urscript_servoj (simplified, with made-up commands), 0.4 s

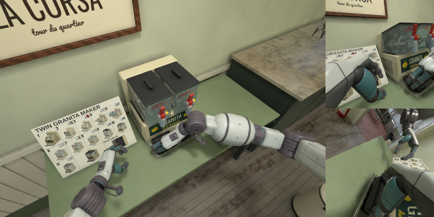R joints 66 36 -53 105 59 -57 -48, 708 -26 54, 42 0 -91, 0 100 0, 118, tips 21 -11 153, 29 128 154, 6 126 154. L joints 80 69 -77 114 22 -15 80, 707 210 138, 25 -53 -82, -91 16 -38, 36, tips 22 -29 154, 34 -86 154, 9 -86 155. Torso joints 433. Base. Camera 323 198 869, 58 -31 -75, -50 -87 -2
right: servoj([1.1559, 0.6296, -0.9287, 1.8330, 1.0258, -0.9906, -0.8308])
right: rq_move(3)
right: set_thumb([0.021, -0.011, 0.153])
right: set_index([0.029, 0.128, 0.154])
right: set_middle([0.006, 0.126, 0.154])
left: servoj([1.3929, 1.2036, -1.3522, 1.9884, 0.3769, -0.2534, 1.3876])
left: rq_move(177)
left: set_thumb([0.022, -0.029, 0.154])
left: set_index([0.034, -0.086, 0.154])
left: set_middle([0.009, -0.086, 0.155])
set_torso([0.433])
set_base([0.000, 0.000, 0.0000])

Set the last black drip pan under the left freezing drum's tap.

right: servoj([1.1516, 0.6237, -0.9295, 1.8241, 1.0130, -0.9835, -0.8259])
right: rq_move(34)
right: set_thumb([0.022, 0.013, 0.157])
right: set_index([0.029, 0.111, 0.158])
right: set_middle([0.006, 0.121, 0.155])
set_base([0.000, 0.000, -0.0002])
